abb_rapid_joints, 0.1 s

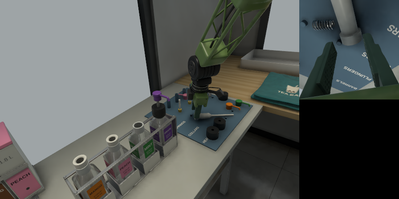R joints 11 45 96 3 27 105, 944 -163 33, 21 -2 -98, -86 46 -19, 42. Torso joints 543. Base. Camera 423 266 500, 80 -34 -49, -45 -89 -13
MoveAbsJ [10.8,45.4,95.6,2.7,27.1,104.7], vmax, fine, tool0;
g_MoveTo 42.2;
Set_torso [543.1];
Set_base [0.0,0.0,0.0];

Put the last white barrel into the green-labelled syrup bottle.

MoveAbsJ [10.8,46.7,96.1,2.8,25.2,104.5], vmax, fine, tool0;
Set_base [0.1,0.1,0.0];
